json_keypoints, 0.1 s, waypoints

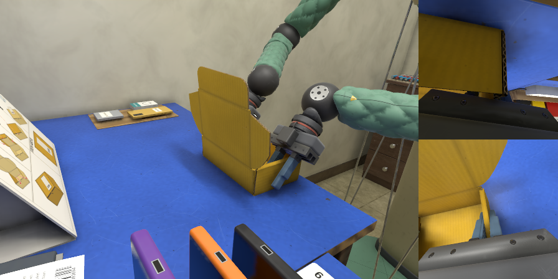R 707 -148 838, 66 14 -74, 20 -98 0, 8. L 666 62 828, 64 19 -75, -19 98 8, 27. Base. Camera 979 497 1145, -32 -86 -40, -94 34 3
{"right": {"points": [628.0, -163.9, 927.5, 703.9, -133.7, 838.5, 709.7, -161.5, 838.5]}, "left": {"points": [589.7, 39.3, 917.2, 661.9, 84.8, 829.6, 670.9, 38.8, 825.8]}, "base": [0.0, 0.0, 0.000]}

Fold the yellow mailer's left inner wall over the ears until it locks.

{"right": {"points": [628.1, -164.2, 927.2, 705.0, -138.1, 838.3, 708.9, -157.7, 838.2]}, "left": {"points": [589.0, 36.3, 902.3, 660.8, 89.4, 818.9, 669.7, 44.5, 810.9]}}
